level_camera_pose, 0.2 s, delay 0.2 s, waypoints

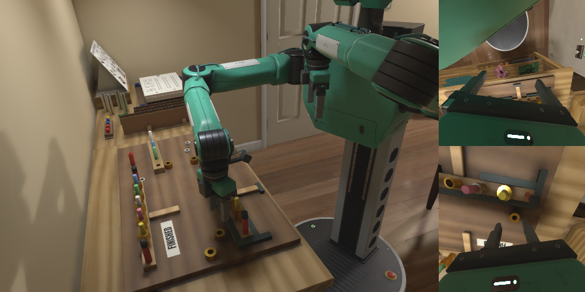R -44 564 630, 0 100 1, 60 1 -80, 46. L 266 384 880, 1 100 1, -6 1 -100, 110. Base. Camera 678, -4 50 87, 100 8 0
R489641407500600501560501420046 L567596470501600501494501400110 B500500500

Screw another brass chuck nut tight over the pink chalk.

R488653404500600500562500422046 L567596470501600500496500400110
